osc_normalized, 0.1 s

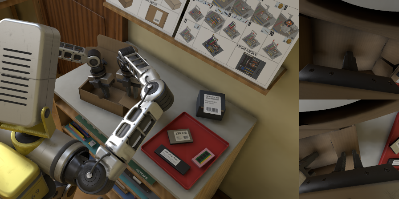R 500 -62 89, 2 -13 -99, 7 -99 13, 21. L 492 74 15, 4 -26 -97, 7 -96 26, 0. Base. Camera -213 -483 929, 63 29 -72, 49 -87 7

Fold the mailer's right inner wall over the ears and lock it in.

[0.000, 0.001, 0.065, 0.007, -0.004, -0.001, 0.59, 0.000, -0.004, 0.000, 0.000, 0.000, 0.000, 1.00, 0.000, 0.000, 0.000]
